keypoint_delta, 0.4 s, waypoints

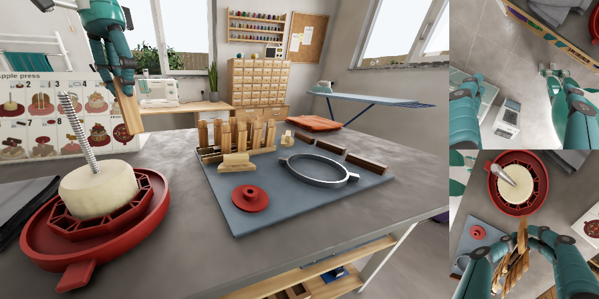R -200 20 320, 4 100 -3, -81 5 58, 8, tips 0 -14 145, 12 12 146, -12 12 146. L -402 -111 -232, 0 100 0, 74 0 67, 126, tips 0 75 145, 12 -74 147, -12 -74 147. Base. Head -42 26. Camera 1070, 0 44 90, 100 0 0

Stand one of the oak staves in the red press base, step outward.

R460482477479501494510500498t500519491i500485493m500485493 L500500500 B500500500 E500500
